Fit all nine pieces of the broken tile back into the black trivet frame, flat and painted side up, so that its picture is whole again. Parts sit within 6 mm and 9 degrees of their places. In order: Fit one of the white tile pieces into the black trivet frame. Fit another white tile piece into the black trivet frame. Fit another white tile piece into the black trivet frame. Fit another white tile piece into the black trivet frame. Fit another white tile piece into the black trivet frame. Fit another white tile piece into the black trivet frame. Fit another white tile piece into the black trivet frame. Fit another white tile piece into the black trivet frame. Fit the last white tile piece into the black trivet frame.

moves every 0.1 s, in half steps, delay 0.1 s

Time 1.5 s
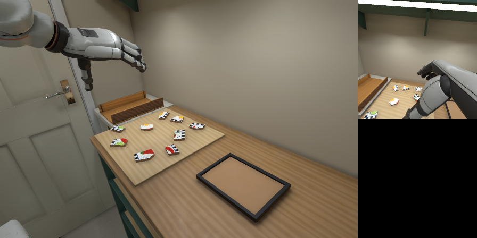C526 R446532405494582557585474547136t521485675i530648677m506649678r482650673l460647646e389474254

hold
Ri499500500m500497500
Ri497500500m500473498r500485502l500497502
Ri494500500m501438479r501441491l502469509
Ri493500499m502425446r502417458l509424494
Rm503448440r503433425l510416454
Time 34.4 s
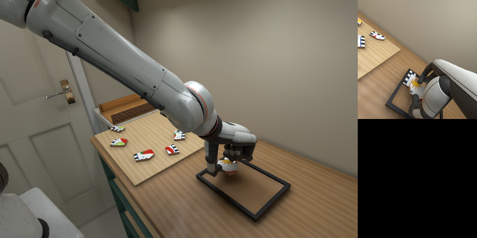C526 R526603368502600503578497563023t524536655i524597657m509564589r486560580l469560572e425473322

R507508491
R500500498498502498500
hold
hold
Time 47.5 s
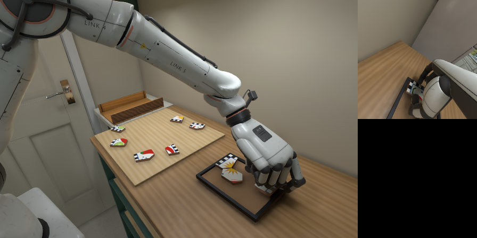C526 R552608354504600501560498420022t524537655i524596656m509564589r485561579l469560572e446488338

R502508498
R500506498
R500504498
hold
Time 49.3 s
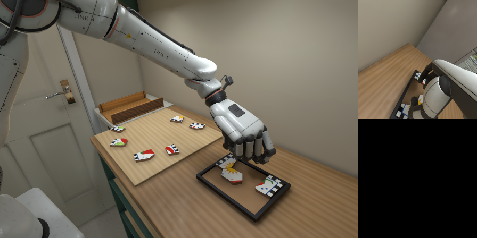C526 R540600377505600500565497424031t523530658i523603659m509562604r486557591l469557581e439485344

R438496614500488502500l500500502
R438494612500488502500l500500502
R438496612502488502500
R440498613502488502500l501499501
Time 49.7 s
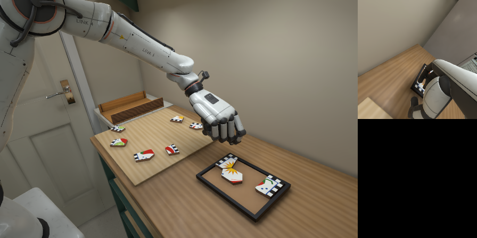C526 R525599404504600499572496431031t523530658i523603659m509562605r486557594l469556584e433487355

R440498615502488502500
R440498613500488502500
R440498615502488502500
R440500613502488502500
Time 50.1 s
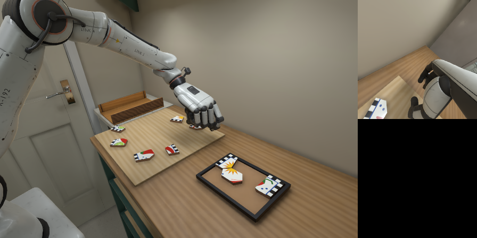C526 R513599426504600499577496437031t523530658i523603659m509562605r486557594l470555584e430491364

R440500611502488502500
R440502611500488500500
R442504611500488500500
R442506611502490502500
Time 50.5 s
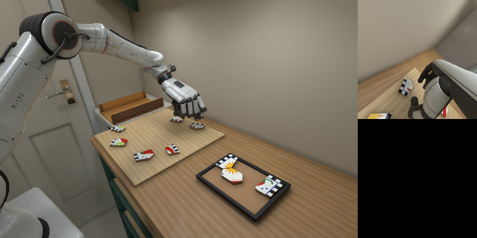C526 R500599450504600498582496443031t523530658i523603659m509562605r486557594l470555584e426500376

R448508600502490502500
R453512588502490500500
R467522564502492500500
R483528536
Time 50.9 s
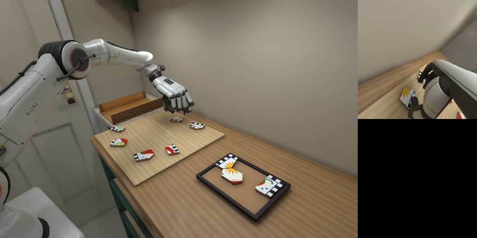C526 R489602472503600497586496449031t523530658i523603659m509562605r486557594l470555584e423516388

R494520515
hold
hold
R503498496
